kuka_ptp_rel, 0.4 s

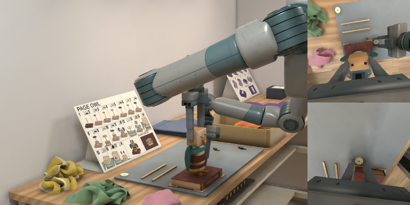R joints 21 18 -20 90 41 -97 -70, 564 -187 26, -1 31 -95, -100 -4 0, 31. L joints 66 8 -83 99 67 -96 90, 512 -67 195, 0 0 -100, 4 -100 0, 72. Torso joints 883. Base. Camera -331 1461 680, 55 -81 -20, -83 -55 -3

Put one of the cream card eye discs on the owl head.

R: PTP_REL {A1 0.31, A2 -0.05, A3 0.55, A4 1.63, A5 0.16, A6 -1.81, A7 0.79}
R: GRIP(21.1)
L: GRIP(61.5)
